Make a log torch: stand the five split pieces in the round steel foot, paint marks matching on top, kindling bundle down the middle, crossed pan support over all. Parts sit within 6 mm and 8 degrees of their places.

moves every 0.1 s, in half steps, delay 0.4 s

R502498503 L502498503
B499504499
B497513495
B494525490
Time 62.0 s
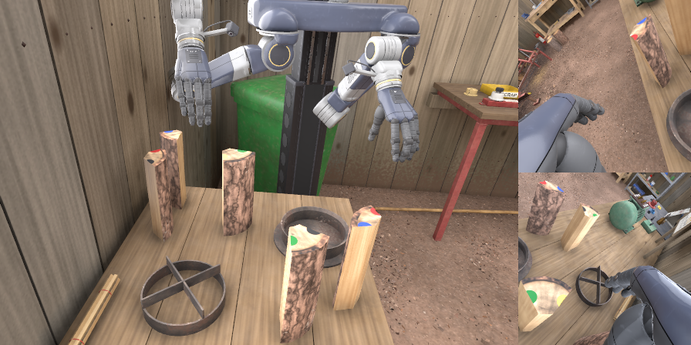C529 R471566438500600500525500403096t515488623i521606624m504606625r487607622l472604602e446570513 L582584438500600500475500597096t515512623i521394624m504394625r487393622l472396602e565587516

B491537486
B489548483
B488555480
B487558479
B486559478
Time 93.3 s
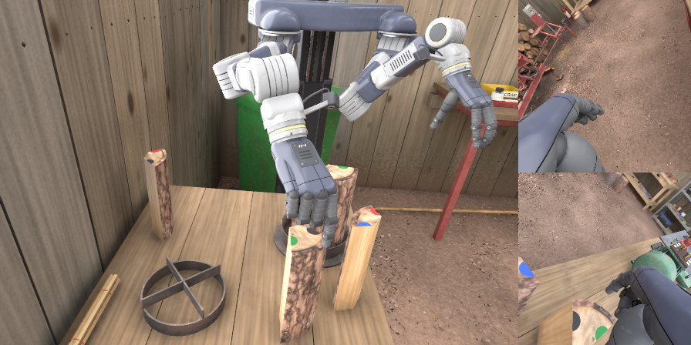C529 R525585358500600500547500412057t515498625i515596625m506544574r490541566l478540559e490550454 L621572434500600500455500589096t515512623i521394624m504394625r487393622l472396602e576574499

R502518503t500504500i500496500
R501508504t500504500i500496500
Rt500504500i500496500
Rt500499500i500496500
Ri500496500
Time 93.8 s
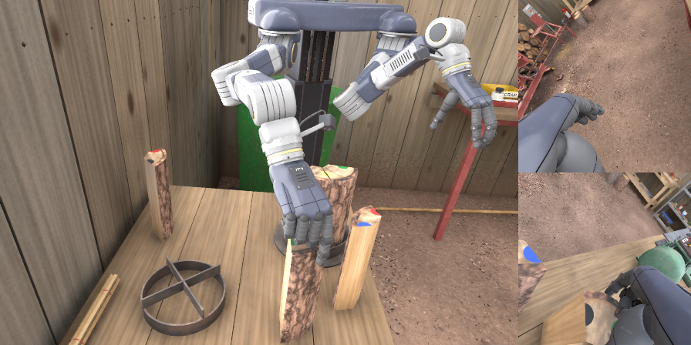C529 R524594358500600500547500412050t515502625i515591626m506544574r490541566l478540559e489553454 L621572434500600500455500589096t515512623i521394624m504394625r487393622l472396602e576574499

Rt500501500i500499500
Rt500512500i501490500m500500499r500500499
Rt501523498i502480498m500500497r500500497l501500498
Rt501529497i502473496
Ri502473496m500500497r500500497l501500497
Rt501529496i502471495m500500497r500500497
Rm500500497l500500498
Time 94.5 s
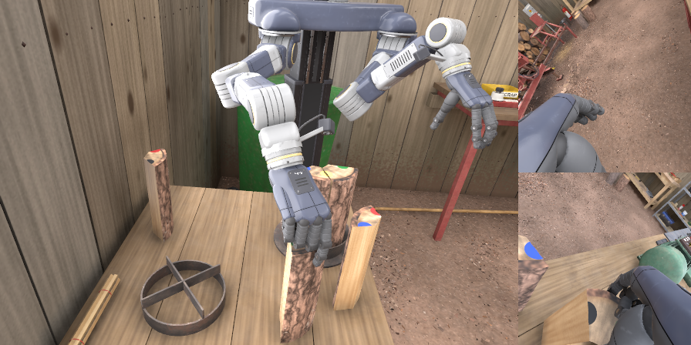C529 R524596358500600500547500412043t515506625i515584626m506544573r490541565l479540559e489554454 L621572434500600500455500589096t515512623i521394624m504394625r487393622l472396602e576574499

Rm500500497r500500497l500500498
hold
Rt502529496m500500497r500501497l500501498
R501492502
R501484504m500500497r500501498l500501498
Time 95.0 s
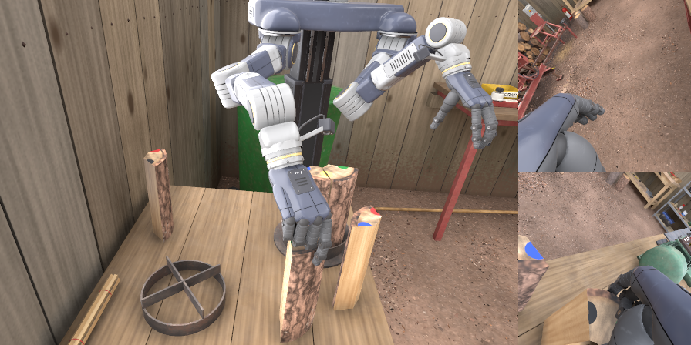C529 R524596358500600500547500412041t515507624i515584625m506544568r490540561l479540555e489554454 L621572434500600500455500589096t515512623i521394624m504394625r487393622l472396602e576574499

R501470509497496499500
R500452517497492499500t501529496m500501498r499501498l500501498
R495440535500488500500
R490440553500482500500
R483446572500478500500e445492530
R479454587500474500500e438498537
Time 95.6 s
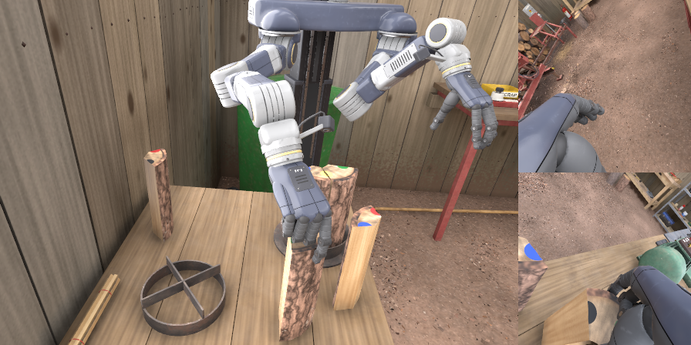C529 R524592359500600500549500413041t516507625i515584625m506544564r490541557l478541552e487552455 L621572433500600500455500589096t515512623i521394624m504394625r487393622l472396602e576574499

R474468604500470500500e431514552
R473482617502468499500e432528560
R473490624502466499500e439530563
R476494625502466499500e446530566
R483496625503464501500e456532564
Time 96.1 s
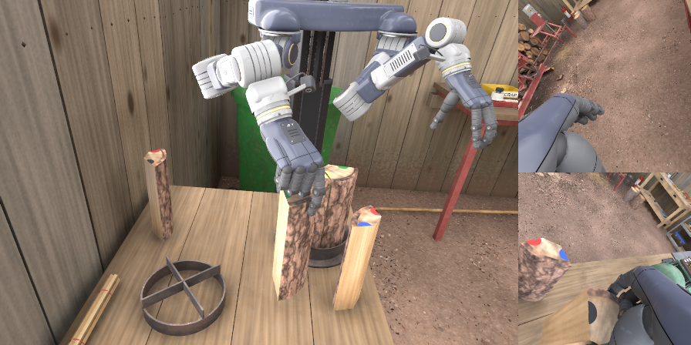C529 R520579377500600499565499424042t515507625i515584625m506545563r490542556l478542551e470552465 L621572434500600500455500589096t515512623i521394624m504394625r487393622l472396602e576574499

R495496624503462501500e466528557
R512496618502460499500e477528547
R533498608502458499500e489524529
R557498594502456499500e502518506
R579498577503458501500e514510481
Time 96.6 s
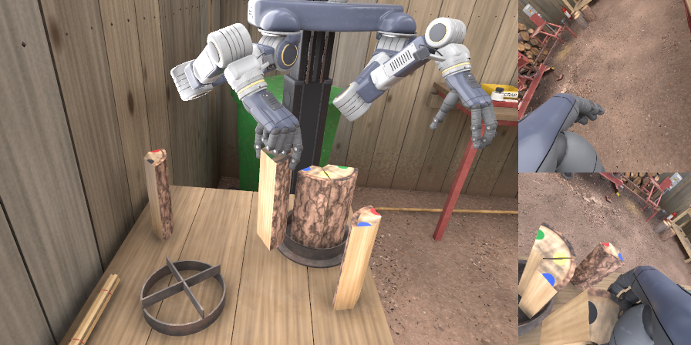C529 R513578410499600499586500449042t515507625i515584625m506545563r490542556l478542551e456561484 L621572434500600500455500589096t515512623i521394624m504394625r487393622l472396602e576574499

R600498558503458501500e529500454
R612500540502460499500e543494435
R613500517502462499500e555490424
R608500499502464499500e567486421
R592502486502470499500e568488432
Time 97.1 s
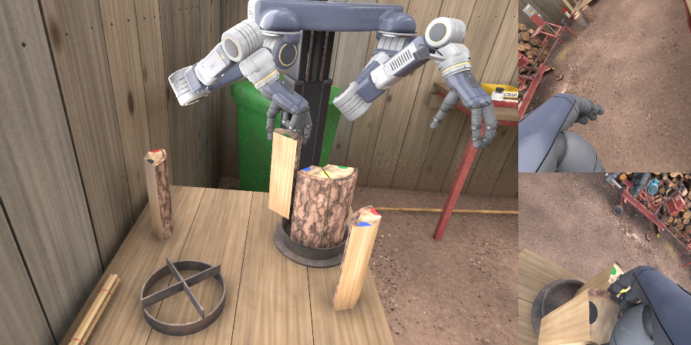C529 R527578435499600499599501487042t515507625i515584625m506545563r490542556l478542551e458565483 L621572434500600500455500589096t515512623i521394624m504394625r487393622l472396602e576574499

R573502479499476498500e562488446
R550500478499480498500e551492461
R533498480499486498500e535490474
R517498486500492500500
R506498491500496500500
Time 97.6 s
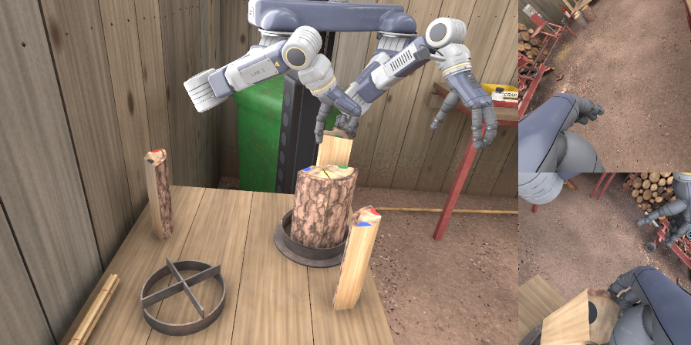C529 R555580436499600501598500520042t515507625i515584625m506545563r490542556l478542551e475561464 L621572433500600500455500589096t515512623i521394624m504394625r487393622l472396602e576574499

hold
hold
hold
R497496502
R494496502
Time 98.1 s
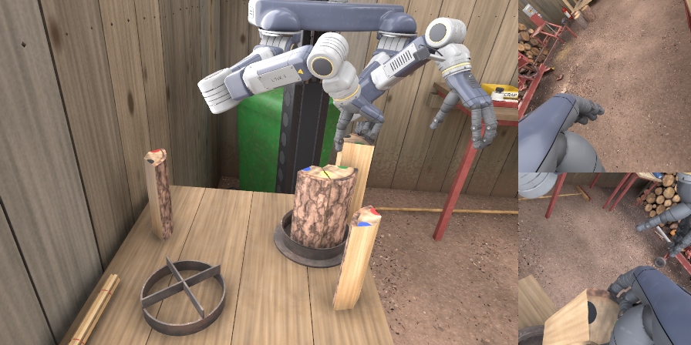C529 R562581431500600501595500530042t515507625i515584625m506545563r490542556l478542551e480560460 L621572434500600500455500589096t515512623i521394624m504394625r487393622l472396602e576574499

R490498500
R484498498498498501500
R480498499
R479500497500498500500
R482500498
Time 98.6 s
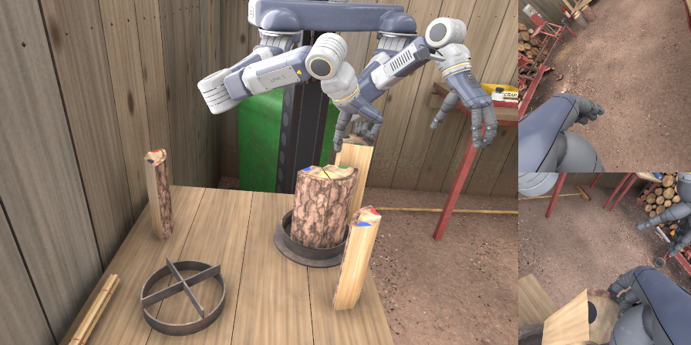C529 R560581431500600500595500530042t515507625i515584625m506545563r490542556l478542551e479560460 L621572434500600500455500589096t515512623i521394624m504394625r487393622l472396602e576574499

R484500498500498500500
R490502500
R496506501
R499510503
R502516503
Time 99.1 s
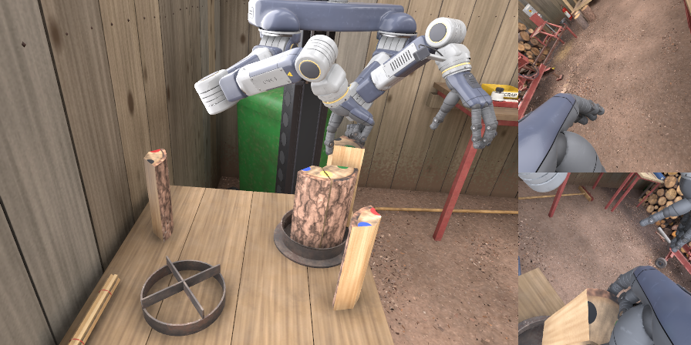C529 R555582429500600500595500532042t515507625i515584625m506545563r490542556l478542551e477561462 L621572434500600500455500589096t515512623i521394624m504394625r487393622l472396602e576574499

R502522503
R502524503e497514507
R501522504e496508505
R501520504e498508504
R502514503
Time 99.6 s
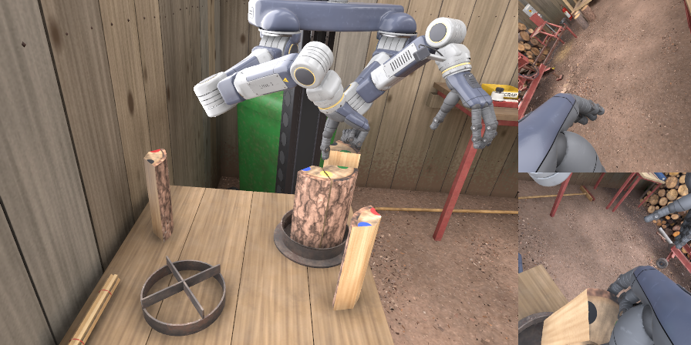C529 R554587429500600500595500532042t515507625i515584625m506545563r490542556l478542551e477565463 L621572434500600500455500589096t515512623i521394624m504394625r487393622l472396602e576574499

R501506502
R501500502
hold
hold
hold
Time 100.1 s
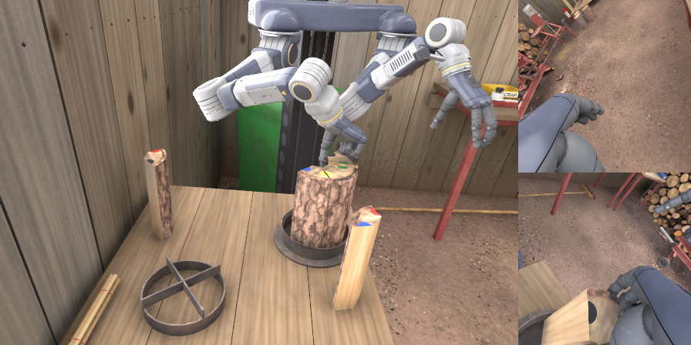C529 R554593429500600500595500532042t515507625i515584625m506545563r490542556l478542551e476567465 L621572434500600500455500589096t515512623i521394624m504394625r487393622l472396602e576574499

hold
R502496503
hold
hold
R502494503
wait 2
R502504503t500515499i501485499
R502510503t500499500i500499500
Rt500499500i500502500
Rt500498500i500503500
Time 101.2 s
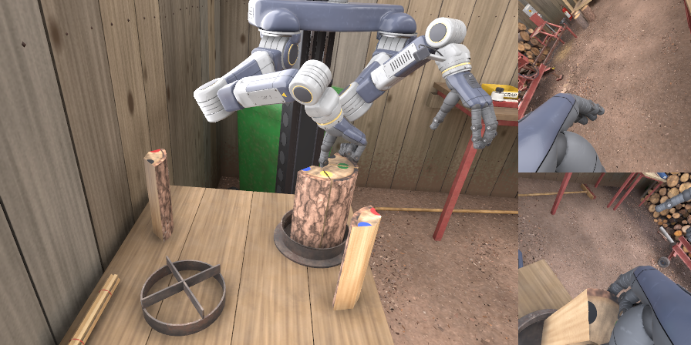C529 R554594429500600500595500532042t515507625i515584625m506545563r490542556l478542551e476567465 L621572434500600500455500589096t515512623i521394624m504394625r487393622l472396602e576574499

Rt500497500i500503500
Rt500496500i500505500m500499503r500499502l500499501
Rt500498500m500499506r500499506l501497503
Rm500500506r500500505l501498505
R499490503m500500506r500499503
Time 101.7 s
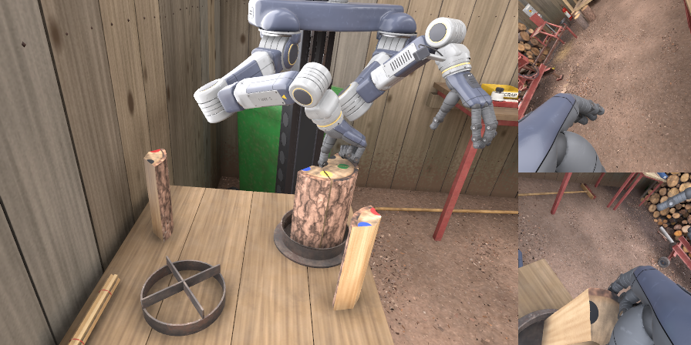C529 R554595429500600500595500532047t515504624i515587625m506545563r490542556l478542551e476568465 L621572434500600500455500589096t515512623i521394624m504394625r487393622l472396602e576574499

R501478502m500500505r500500502l500500502
R500458500r500500502l500500502
R495438496500502500500m500500502r500500502
R486432483500506500500t500501500i500499500m500500501r500499504l501500503e499458488
R472442466500510500500t500508500i500492500m500500499r500499502e498456489
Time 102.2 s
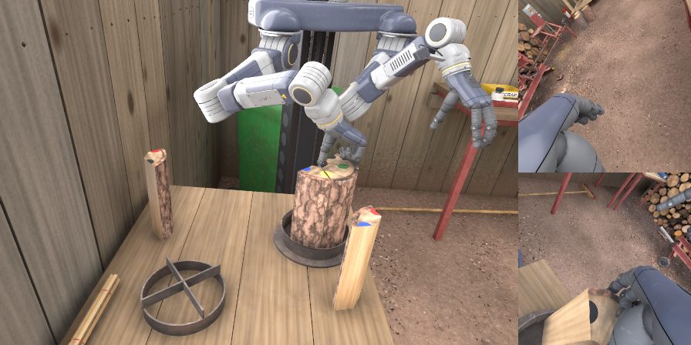C529 R554594429500600500595500532051t515502624i515591625m506544571r490541561l479539556e476568465 L621572434500600500455500589096t515512623i521394624m504394625r487393622l472396602e576574499

R456460443500516500500t500503500i500497500m500500501r500500502e495468496
R441476424500522500500t500507500i500494500m500499500e498476497
R432484411498526501500t500499500i500501500m500500501l500500501e501472494
R427488407498528501500t500499500e506470491
R425486408498530501500t500498500e513468487
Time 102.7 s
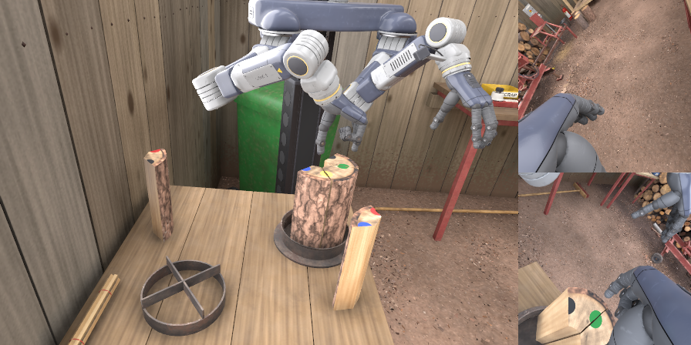C529 R547578420500600500597500524043t515507624i515586625m506544573r490540565l479539559e476557462 L621572434500600500455500589096t515512623i521394624m504394625r487393622l472396602e576574499

R423486412498534501500e514464485
R419488420498542501500e505466494
R413492433498554501500
R411496454498564501500
R414498481498572501500
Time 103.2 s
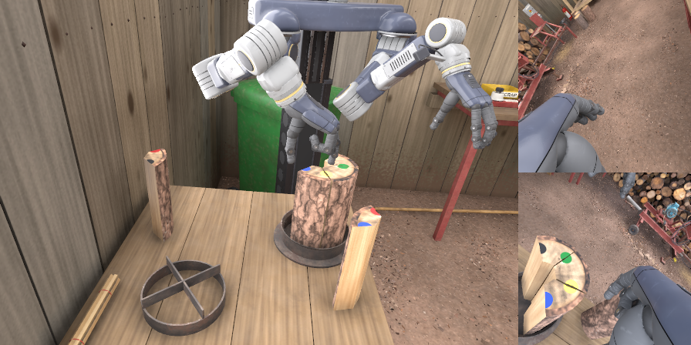C529 R527574395500600500600500496044t515506625i515587626m506544574r490540566l479539560e477549460 L621572434500600500455500589096t515512623i521394624m504394625r487393622l472396602e576574499

R421502505498576501500e428514561
R430504526498576501500
R438504540500576500500
R441506545500576500500
R442508547500576500500e453502573
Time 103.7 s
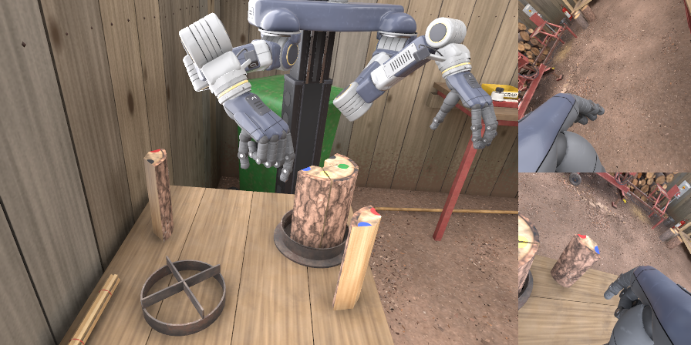C529 R502574384500600500579500438044t515506625i515587625m506544574r490540566l479539560e466548469 L621572434500600500455500589096t515512623i521394624m504394625r487393622l472396602e576574499

R443508548500576500500e461492567
R444508550500576500500e471484556
R443508548500576500500e478484546
R440508548500578500500e484486537
R442508547502578499500e489488527
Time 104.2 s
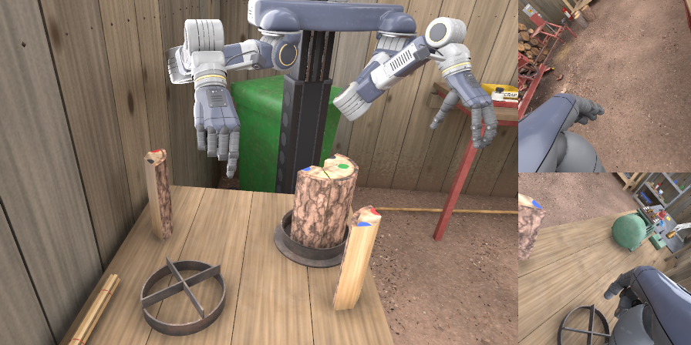C529 R485576396500600500517500401044t515506625i515587625m506544574r490540566l479539560e451550490 L621572434500600500455500589096t515512623i521394624m504394625r487393622l472396602e576574499

R443506548502576499500e494488516
R443508548500576500500e496486508
R442508547500578500500e498488501
R440506548500578500500e501490497
R442506547502576499500e501498494
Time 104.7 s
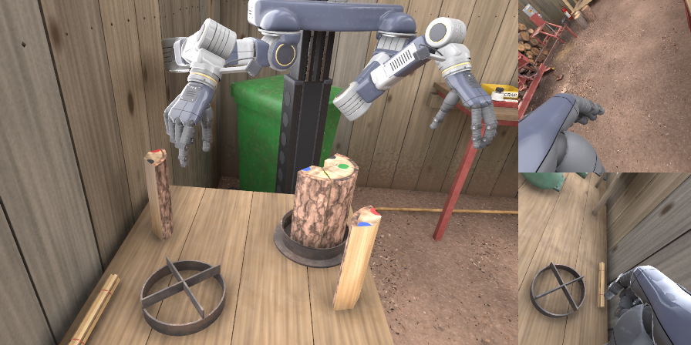C529 R470579408500600500453500412044t515506625i515587625m506544574r490540566l479539560e447547499 L621572434500600500455500589096t515512623i521394624m504394625r487393622l472396602e576574499

R444508545502572499500e503496491
R453508541502564499500e503490491
R460504534501554502500e502470496
R470504527501540502500e504462495
R481502518500528500500e504474495
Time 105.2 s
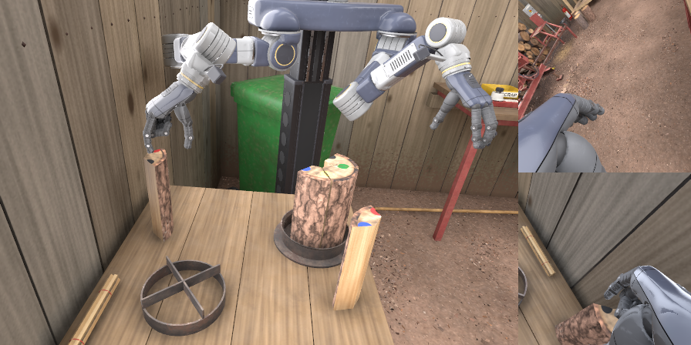C529 R452582422500600499404500473044t515506625i515587625m506544574r490540566l479539560e446544501 L621572434500600500455500589096t515512623i521394624m504394625r487393622l472396602e576574499

R491498511500516500500e502488496
R497498507e500496500
hold
hold
hold
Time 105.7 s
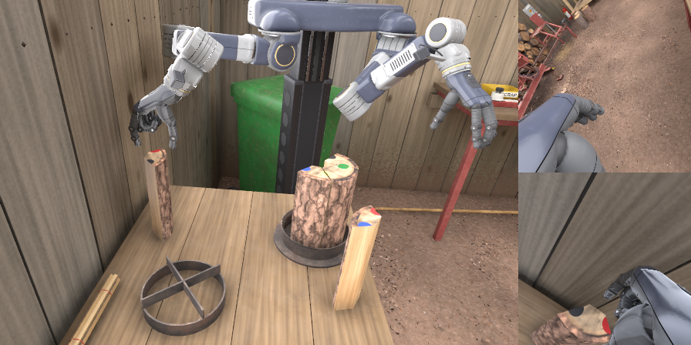C529 R444583427500600500400500507044t515506625i515587625m506544574r490540566l479539560e447538500 L621572434500600500455500589096t515512623i521394624m504394625r487393622l472396602e576574499

R501506502e500498500
R501514502e502494496
R501524502e502494496
R503532501t500503500i500496500e501502497
R503536501t500504500e499514498
R501536502t500504500i500496500e499522496
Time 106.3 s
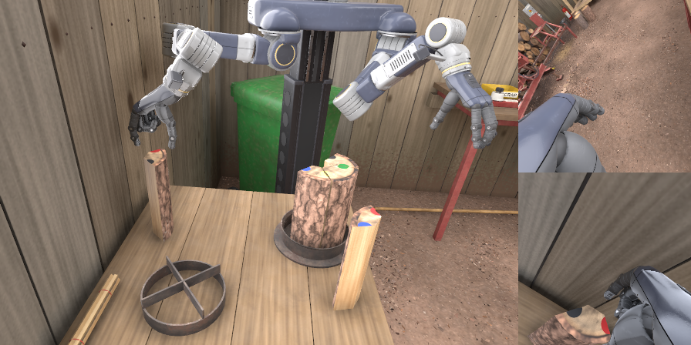C529 R444584428500600500400500507044t515506625i515587625m506544574r490540566l479539560e447537501 L621572434500600500455500589096t515512623i521394624m504394625r487393622l472396602e576574499

R499528503t500504500i500496500e499518498
R501516502t500504500i500495500e501506497
R502508503i500495500e501506497
Rt500503500i500495500e501506497
Rt500503500i500495500
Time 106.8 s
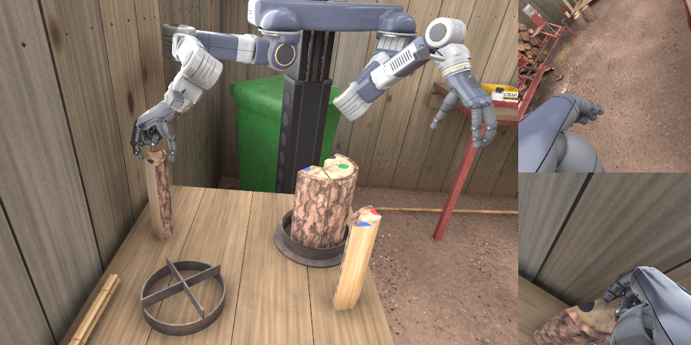C529 R444594427500600500400500507038t515510625i515583626m506544574r490540566l479539560e447540500 L621572434500600500455500589096t515512623i521394624m504394625r487393622l472396602e576574499

Rt500504500i500499500
Ri500495500
Rt501514498i502485497m500500498r500500498l500500498
R501496502t501523496i503474494m500500497r500500497
R501492502t502527494i504472492m500500497l501500497
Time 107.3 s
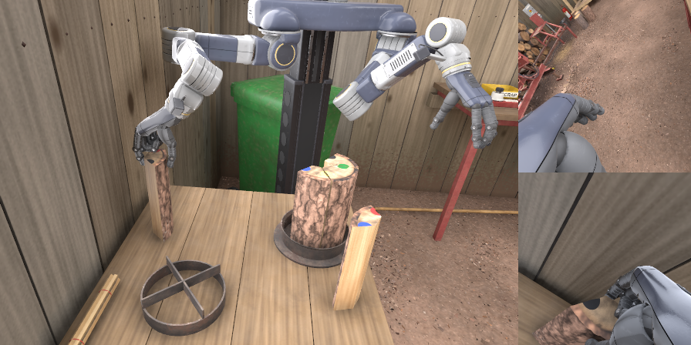C529 R444595427500600500400500507031t515514625i515578626m506544574r490540566l479539560e447540500 L621572434500600500455500589096t515512623i521394624m504394625r487393622l472396602e576574499

R502484503500498500500t502529493i503472492m500500497r500500497l501501497
R507470503500490500500i503472492m500500497r500500497
R513454501500484500500m500500497l501500498
R529442500498474501500m500500497r500500497l500500498e499470513
R547442497498462501500e500466514
R569448494500450500500m500500497r500501497l500500498e501474512
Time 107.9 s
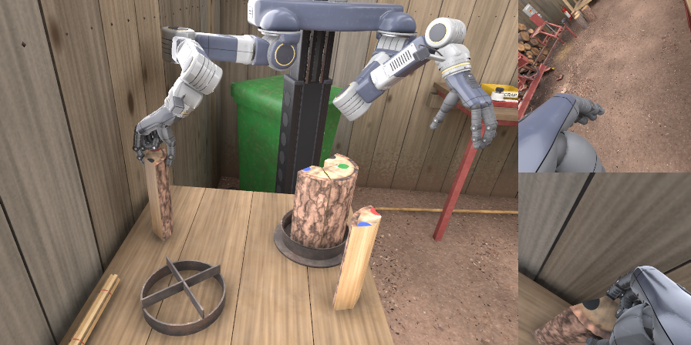C529 R444593427500600500400500504028t515516625i514575625m506544570r490540562l479540556e446539501 L621572433500600500455500589096t515512623i521394624m504394625r487393622l472396602e576574499

R586454492502442499500e500482507
R604468492500436500500m500500497r500501498l500501498e499490503
R616482494499432498500e501498494
R623492499499432498500e504506485
R624496505500436500500m500501499r500501499l500501499e504504481
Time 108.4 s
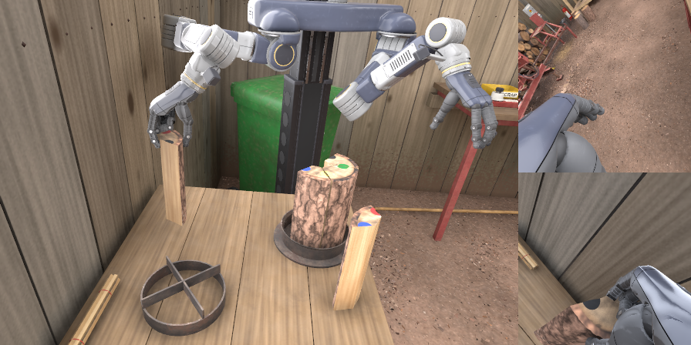C529 R459580425500600500406500465028t515516625i514575625m506544565r490541558l479540553e447532504 L621572434500600500455500589096t515512623i521394624m504394625r487393622l472396602e576574499

R624498515500440500500e508506473
R624498522499444498500e512504468
R622500531501452497500e515504458
R618500538502456499500e520504450
R615502545500460500500e526498446
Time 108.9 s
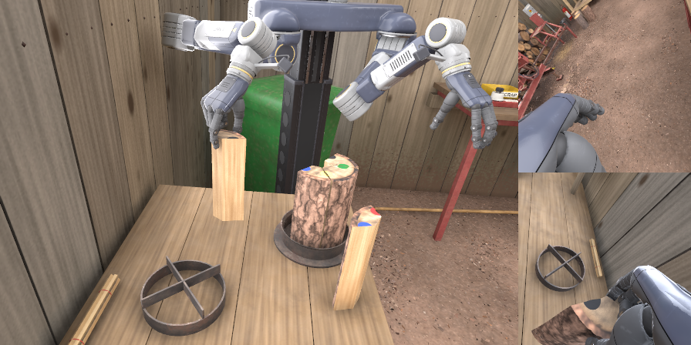C529 R493578425499600500445499416029t515516625i514575625m506545563r490542556l478542551e448532499 L621572434500600500455500589096t515512623i521394624m504394625r487393622l472396602e576574499

R611502550499466498500e531494443
R597500547499472498500t501528493r499501499e537490444
R582500543500476500500e538504443
R562500535502482499500e535512452
R547498526502488499500e529506464
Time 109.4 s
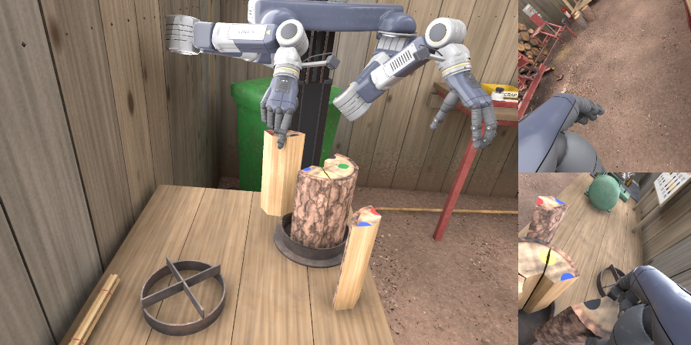C529 R525580435500600499484499401029t515516625i514575625m506545563r490542556l478542551e454531485 L621572434500600500455500589096t515512623i521394624m504394625r487393622l472396602e576574499

R530498519500492500500e519508475
R515498512e509516484
R506496505
hold
Rt500529493
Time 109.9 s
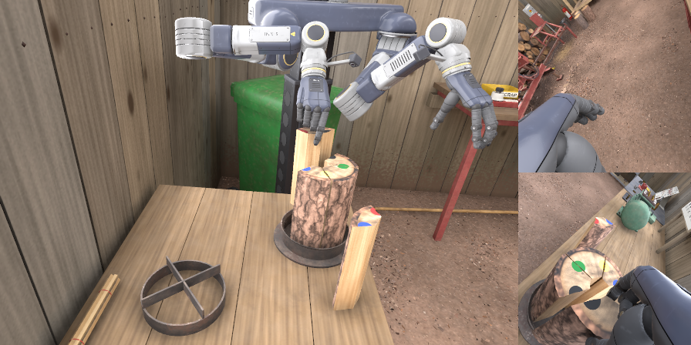C529 R541581443500600500500500400029t515516624i514575625m506545563r490543556l478542551e463533474 L621572434500600500455500589096t515512623i521394624m504394625r487393622l472396602e576574499

hold
hold
R503496501
R502496496
R502498492500498500500
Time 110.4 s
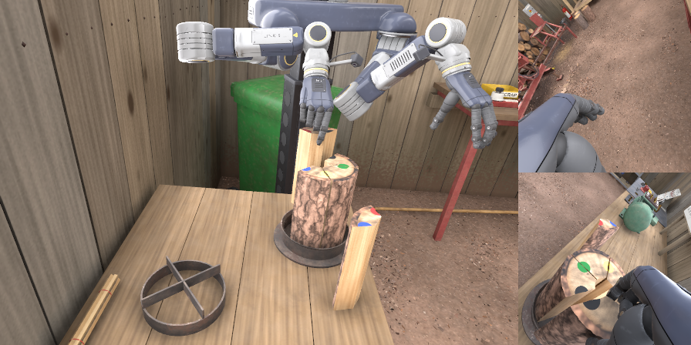C529 R542581444500600500500500400029t514516624i514575625m506545563r490543556l478542551e463534472 L621572434500600500455500589096t515512623i521394624m504394625r487393622l472396602e576574499

R503500486
R502500482500498500500
R502500482
R502500484500498500500
R504502488
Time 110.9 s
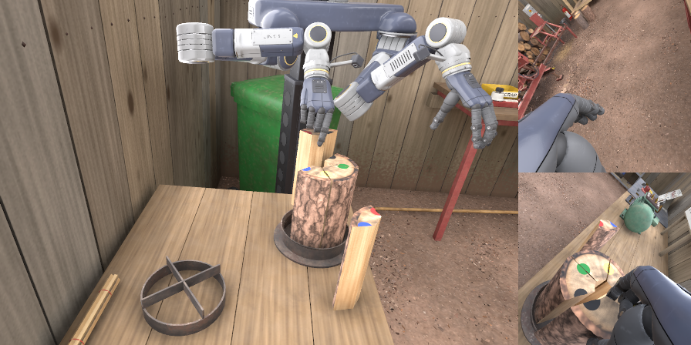C529 R542581441500600500501500400029t514516624i514575625m506545563r490543556l478542551e463535472 L621572434500600500455500589096t515512623i521394624m504394625r487393622l472396602e576574499

R503504493
R503504498
R501510502
R502518503
R501522502
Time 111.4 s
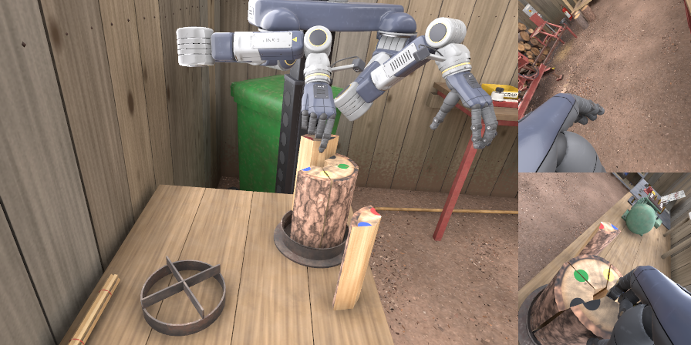C529 R542583437500600501502501400029t514516624i514575625m506545563r490543556l478542551e463537472 L621572434500600500455500589096t515512623i521394624m504394625r487393622l472396602e576574499

R501522502e502508499
R501522504e500510500
R501520504e500510500
R502514503e497508499
R502508503e497506499
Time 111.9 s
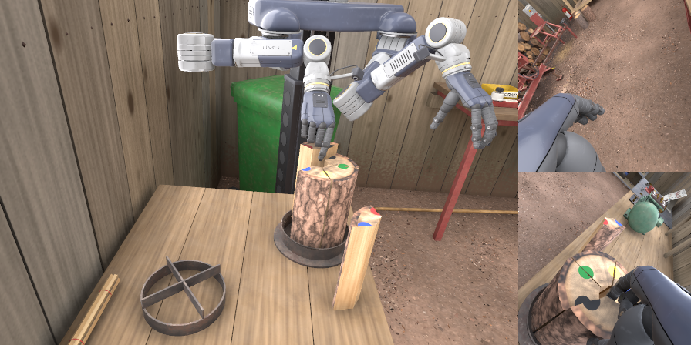C529 R542589436500600501502501400029t514516624i514575625m506545563r490543556l478542551e463540472 L621572434500600500455500589096t515512623i521394624m504394625r487393622l472396602e576574499

Re502500499
hold
hold
hold
R501504502t502522496i504478495
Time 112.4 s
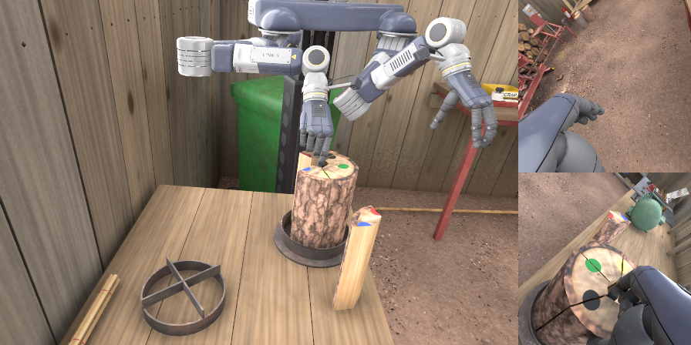C529 R542594436500600501502501400029t514516624i514575625m506545563r490543556l478542551e463541472 L621572434500600500455500589096t515512623i521394624m504394625r487393622l472396602e576574499

R501510502t500507499i501492499
Rt500499500i500501500
Rt500498500i499502500
Rt501497500i500503500
R501502504t501496500i500503500
